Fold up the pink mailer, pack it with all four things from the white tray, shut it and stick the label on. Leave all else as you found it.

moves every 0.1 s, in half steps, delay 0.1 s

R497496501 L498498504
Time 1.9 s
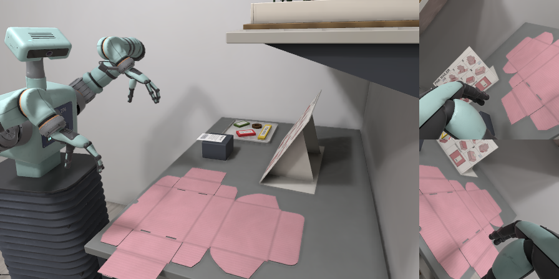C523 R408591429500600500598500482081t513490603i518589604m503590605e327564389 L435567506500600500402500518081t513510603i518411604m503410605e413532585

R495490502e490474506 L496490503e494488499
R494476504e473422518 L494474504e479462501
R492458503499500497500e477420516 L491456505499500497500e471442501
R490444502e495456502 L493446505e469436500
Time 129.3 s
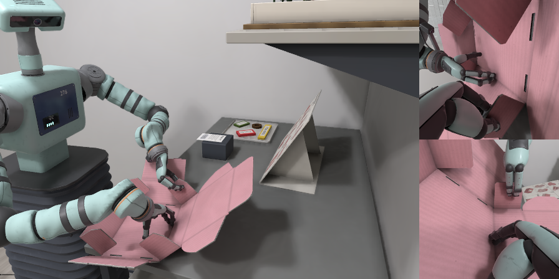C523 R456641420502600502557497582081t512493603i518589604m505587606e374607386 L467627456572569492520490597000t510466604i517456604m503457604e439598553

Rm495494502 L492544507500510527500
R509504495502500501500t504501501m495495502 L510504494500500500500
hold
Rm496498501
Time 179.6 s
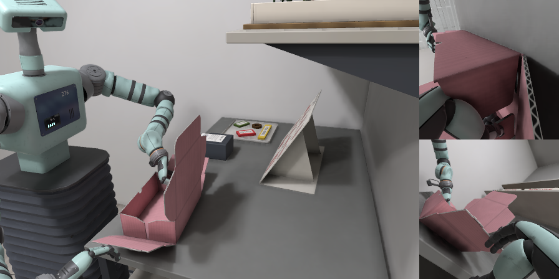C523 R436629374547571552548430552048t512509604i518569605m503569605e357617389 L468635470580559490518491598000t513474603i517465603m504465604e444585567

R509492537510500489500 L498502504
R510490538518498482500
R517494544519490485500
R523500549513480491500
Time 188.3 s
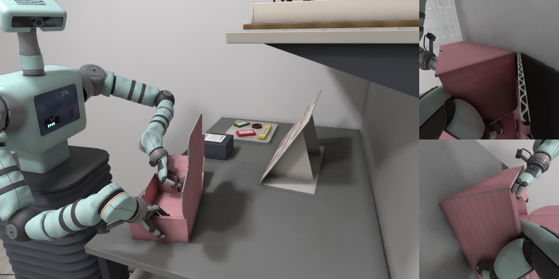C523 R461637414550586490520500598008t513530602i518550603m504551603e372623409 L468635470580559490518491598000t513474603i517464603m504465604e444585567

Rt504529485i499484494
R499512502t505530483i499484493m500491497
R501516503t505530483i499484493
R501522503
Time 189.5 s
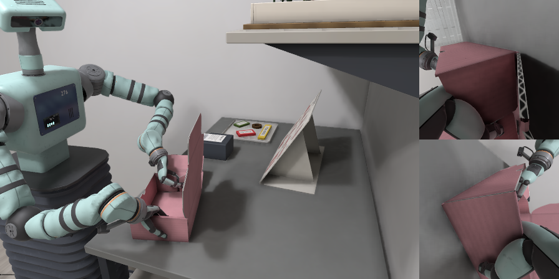C523 R461638414549586488521501598004t509531602i516547603m504549603e372623410 L468635471580559490518491598000t513473603i517464603m504465604e444585567

Rt505508498i501498499
Rt504506499i500499500m500500501
Rt504505499
Rt504507499
R503532495t505515495i500493498m500497499
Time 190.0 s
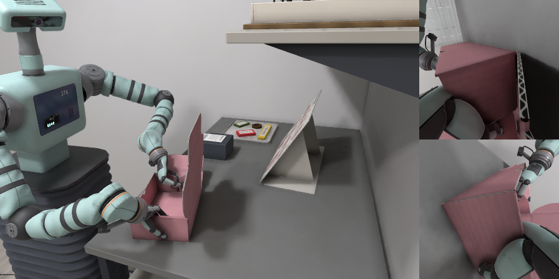C523 R461639415549587488521501598006t509530602i517548603m504549604e372623410 L467635471580559490518491598000t513473603i517464603m504465604e444585567

Rt506521492i500489496m500495498
R503534495
Rt506521491i499489495m500494497
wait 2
R503526495t503511496i500495498m500497499
R504518495t501500500i501500500m500500501e493508514
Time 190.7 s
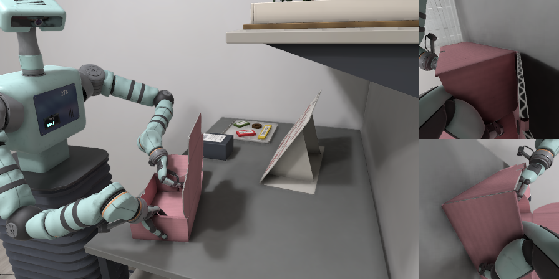C523 R461639415548587488521502598004t508531602i516547603m504548604e372623409 L467635471580559490518491598000t513473603i517464603m504465604e444585567

R504510495t500499500i501501500m500501500e496506513
R502504496t500499500i501501500m500502500
R502502496t500498500i500502500m500502500
Rt500498500i500503500m500503500
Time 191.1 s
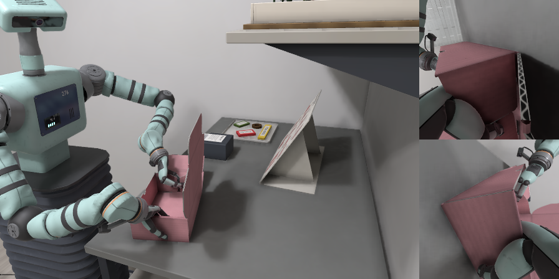C523 R462638414548587489520501598008t509528603i518548604m504550604e372623410 L468635470580559490518491598000t513473603i517464603m504465604e444585567

R498504499t502493501i500507501m500506500
Rt503493501i500507501m500506500
Rt503495501i500506501m500505501
Rt502503501i500500501m500499501 Lt498472487i497518489m502513490
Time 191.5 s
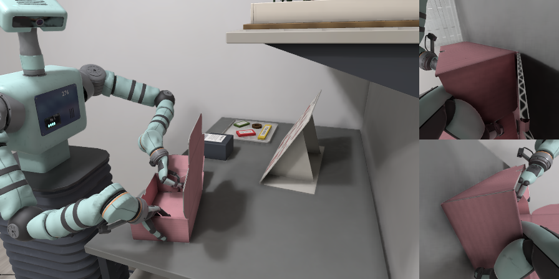C523 R462638414549586489520501598021t511522603i517555604m504556604e372623410 L468635470580559490518491598000t513473603i517464603m504465604e444585567

R498504499501498498500i500498501m500497501 Lt497476490i498515491m502512491
R498502499501494498500t501505500i500496500m500496500 Lt497478491i498514492m502511492
R498502499501492498500t501504500i500495500m500495500 Lt497480492i498513492m501510492
R501500498502492496500t500504500i500495500m500495500 Lt496481493i498512493m501509493
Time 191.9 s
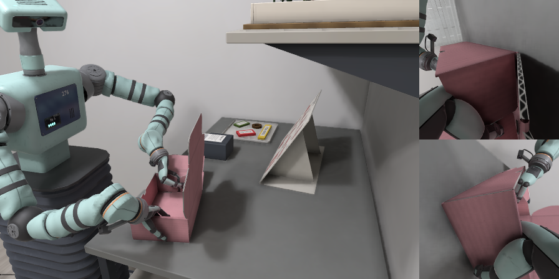C523 R462638414549587490518501598015t512526604i517554605m504554605e372623410 L468635470580559490518491598000t513474603i517464603m504465604e444585567

R501500498502492496500t500501500i500495500m500495500 Lt496482494
R497500496501494498500t500498500i500495500m500495500 L496500498t496483494i498510494
R481500484i500495500m500495500 L485500484499504497500i498509495e502504487
R466500470501500498500i500494500m500495500 L473500469499506497500t496483494i498508496e501510474
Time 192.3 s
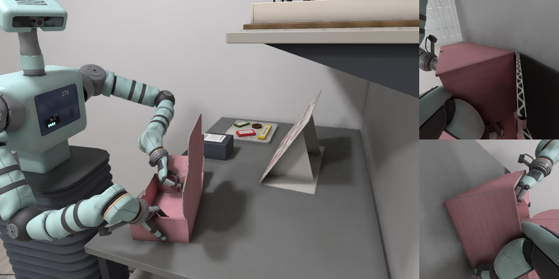C523 R461638414550586492514501599010t513525605i517548606m504547605e373622408 L468635470580560490518491598000t512475603i518464603m504465604e444585567

R458500462501502498500t500502500i500496500m500499500 L465500463499506497500i498508496e500516469
R459500465503502499500t501511497i500494497m500498498 L465500466t496484494i498507496e499518471
R475504477t502520493i499489494m500495496 L479500479497504496500
R491508491501500498500t502524490i499486492m500493496 L493500492
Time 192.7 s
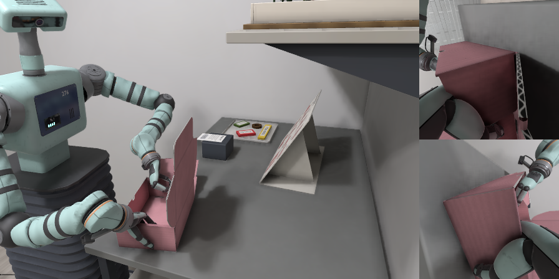C523 R453638407550586491515501599006t513526604i518544605m504545605e366624405 L461635462580560488521491597000t512474603i518463603m504465604e444587560

Lt497485495i498509496
R500506500t503523491m501493497
L500500500499502497500
hold
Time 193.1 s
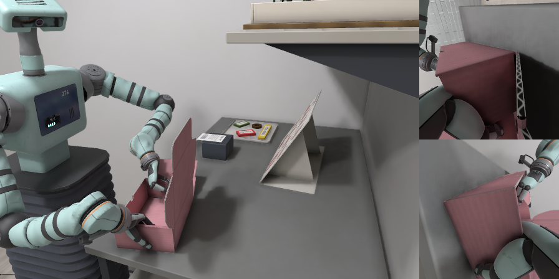C523 R453638406549586491516501599004t512527604i514543604m504544604e365624404 L461635462579559488521491597000t512475603i518464603m504465604e444587559

Rm500494497
hold
Le481532511
Le465562518
Lm501508494e454572518
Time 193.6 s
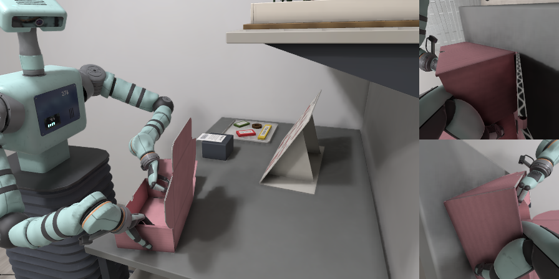C523 R453638406549586491516501599004t512527604i514543604m504544604e365624404 L461635462579560488522491597000t512475603i518464603m504465604e443590560

Le449570513
Rt503524490 Le449564509
hold
Lt497484495m501507495e485518504
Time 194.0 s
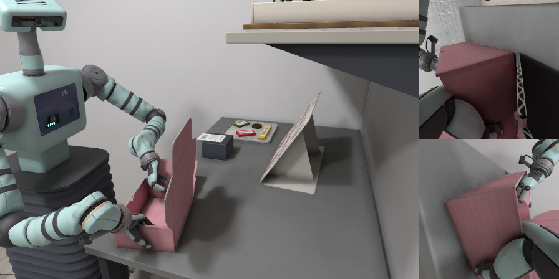C523 R453638406549586491516501599004t512527604i514543604m504544604e365623404 L461635462579560488522491597000t512475603i518464603m504465604e433604562

hold
hold
Lt498486496i498507497m501506496
Lt499494498i499503498m500503498
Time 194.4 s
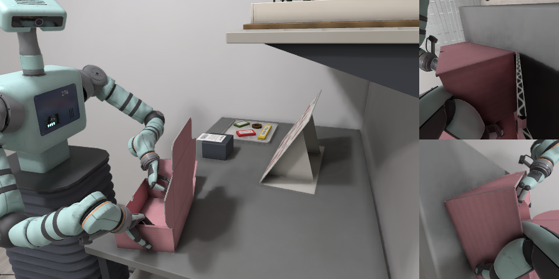C523 R453638406549586491516501599004t512527604i514543604m504544604e365623404 L461635462579560488521491597000t512475604i518464603m504465604e432606562

Lt500500499i499500500m500499500
Lt499501500i499499501
Lt499501500i500498501m501498500
Lt499502500i500498501m500498500
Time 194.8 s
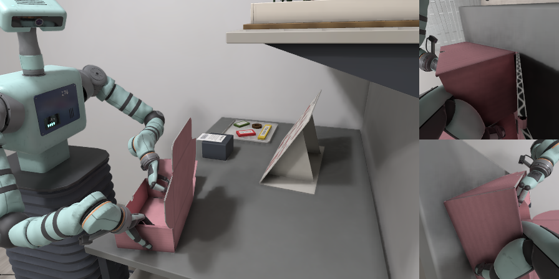C523 R453638406549586491516501599004t512527604i514543604m504544604e365623404 L461635462580559488522491597001t513477604i518463604m504464604e432606562

Lt499504500i500495501m500495500
Rt502524490 Lt500510500i500483502m500487500
Lt500516501i500479502m500478502
Lt500522499i500478500m500478501
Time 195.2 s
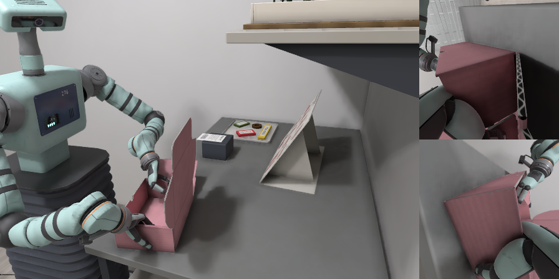C523 R453638406549586491516501599004t512527604i514543604m504544604e365623404 L461635462580559488522491597017t512484604i518453606m504455604e432606562

Lt500521498i500481499m500480501
Lt501516498
L499500502
L489492508497490496500t501503500
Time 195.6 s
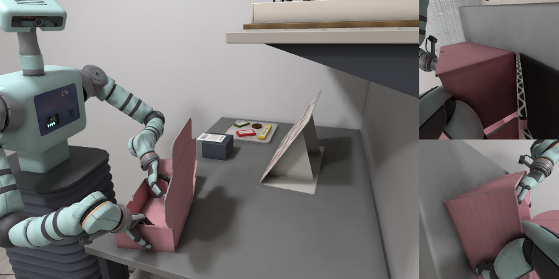C523 R453638406549587491516501599004t512527604i514543604m504544604e365623404 L461635462580559488522491597063t513507603i518431605m504432605e432606562

L478480518497474496500t501499500
L475462519495474496500t500492501
L478446514497482496500t499490502
L489440510501490507500t499490501
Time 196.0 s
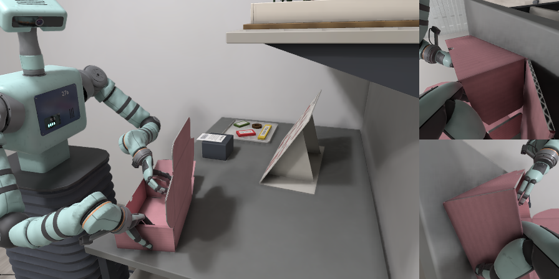C523 R453638406549586491515501599004t511528604i514544604m504545605e365623404 L457629465582558499506493600061t514504603i518430605m504431605e426612561

L499442511504496520500t499492501
L506446512505500527500t500493500
L506448514505502531500t500494500
L508462515499502535500
